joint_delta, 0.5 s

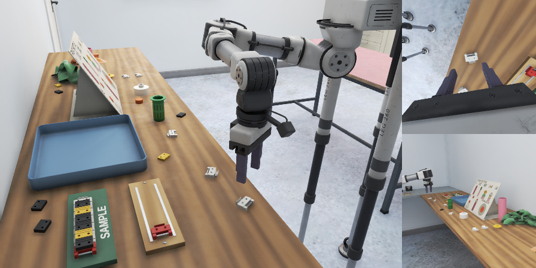R joints 15 100 -89 107 -80 88 -41, 613 305 94, -1 0 -100, 73 69 0, 59. Torso joints 580. Base. Camera 857 902 501, -19 -87 -44, -98 21 0

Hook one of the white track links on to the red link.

R496488483492485487514500
